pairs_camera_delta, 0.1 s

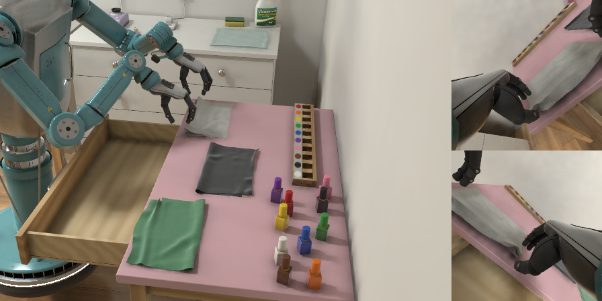R -140 -99 1638, 15 87 48, 98 -7 -18, 37, tips 15 21 124, 21 73 125, 5 73 126. L -101 -203 1812, 7 86 50, -99 0 14, 37, tips 15 -21 124, 21 -73 125, 4 -73 125. Base. Camera 1560, 3 -86 -51

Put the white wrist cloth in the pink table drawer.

R: position x=+20 y=-6 z=+10 rotation rx=+0.6 ry=-2.0 rz=+3.5 grip=+1 thumb thumb_x=+0 thumb_y=+1 thumb_z=+0 index index_x=+0 index_y=-1 index_z=+0 middle middle_x=+0 middle_y=+0 middle_z=+0 | L: position x=+8 y=+1 z=+3 rotation rx=-0.2 ry=-0.2 rz=+0.3 grip=+1 thumb thumb_x=+0 thumb_y=+0 thumb_z=+0 index index_x=+0 index_y=+0 index_z=+0 middle middle_x=+0 middle_y=+0 middle_z=+0
